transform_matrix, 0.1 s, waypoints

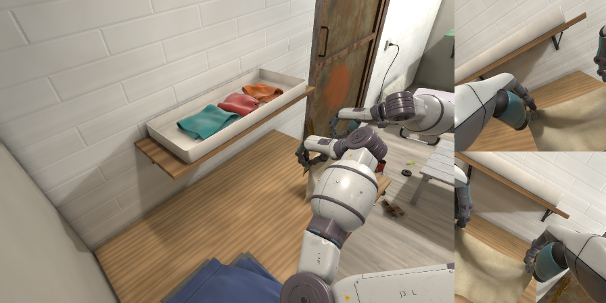R 745 -5 200, 27 16 -95, 94 18 30, 0, tips 22 53 151, 33 68 154, 5 69 154. L 699 204 204, 32 -1 -95, -90 -31 -30, 0, tips 25 -53 151, 33 -71 155, 6 -66 153. Base. Camera 216 791 844, 70 -37 -61, -53 -84 -11
right matrix: -0.220 0.936 0.274 0.745 0.970 0.181 0.161 -0.005 0.101 0.302 -0.948 0.200; gripper: 0.000; thumb: 0.022 0.053 0.151; index: 0.033 0.068 0.154; middle: 0.005 0.069 0.154
left matrix: 0.292 -0.902 0.318 0.699 -0.951 -0.310 -0.006 0.204 0.104 -0.300 -0.948 0.204; gripper: 0.000; thumb: 0.025 -0.053 0.151; index: 0.033 -0.071 0.155; middle: 0.006 -0.066 0.153
base: 0.000 0.000 0.000

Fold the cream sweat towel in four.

right matrix: -0.229 0.923 0.310 0.775 0.968 0.181 0.174 0.000 0.104 0.339 -0.935 0.188; thumb: 0.026 0.078 0.139; index: 0.029 0.049 0.145; middle: 0.006 0.061 0.150
left matrix: 0.293 -0.890 0.350 0.729 -0.951 -0.309 0.010 0.209 0.099 -0.336 -0.937 0.193; thumb: 0.025 -0.079 0.139; index: 0.029 -0.050 0.145; middle: 0.007 -0.058 0.150
